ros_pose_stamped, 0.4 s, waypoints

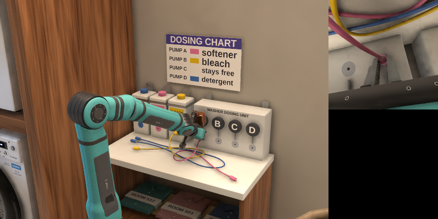R 685 -22 67, 79 9 -61, -11 99 1, 16. Camera -844 -1021 859, 74 59 -33, 62 -78 -3
pose: {position: {x: 0.6846, y: -0.0215, z: 0.0665}, orientation: {x: -0.050, y: 0.895, z: 0.028, w: 0.441}}
gripper: {position: 0.0157}

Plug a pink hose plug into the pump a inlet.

pose: {position: {x: 0.6844, y: -0.0216, z: 0.0661}, orientation: {x: -0.050, y: 0.895, z: 0.029, w: 0.441}}
gripper: {position: 0.0317}
